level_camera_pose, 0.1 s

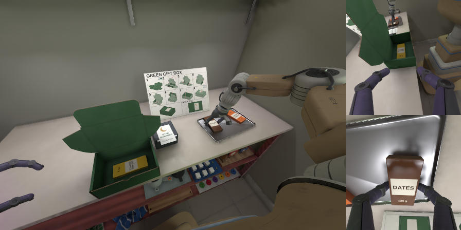R 248 500 513, -7 97 25, -96 0 -28, 58, tips 0 -37 146, 0 37 146. L -390 346 124, 73 56 38, 34 17 -92, 60, tips 0 39 147, 0 -38 146. Base. Head -26 40. Camera 1321, 0 64 76, 100 0 0
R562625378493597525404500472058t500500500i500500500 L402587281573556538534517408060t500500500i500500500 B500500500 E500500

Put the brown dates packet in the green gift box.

R562625378493597525404500472040t500510498i500484497 L402587281573556538534517408061t500500499i500499501
